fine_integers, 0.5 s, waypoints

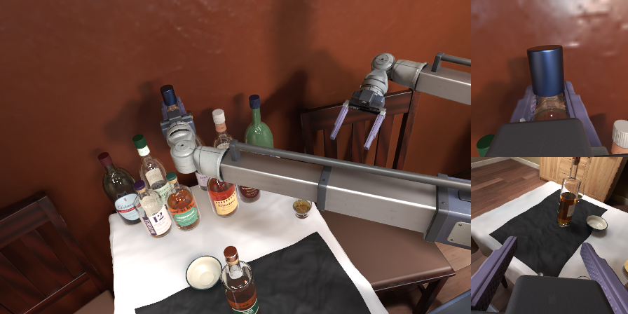R 542 281 330, -48 77 -42, 85 53 0, 80. L 826 679 433, 99 -10 1, -10 -99 0, 31. Camera 11 748 922, 71 -20 -67, -38 -92 -13
54195,28055,32967,-10003,-18094,-6320,8000,82633,67889,43304,21527,-1056,21829,3113

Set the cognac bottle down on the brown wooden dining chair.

54201,28040,36683,-10083,-18246,-6252,8000,82625,67833,47151,21639,-1104,21758,49
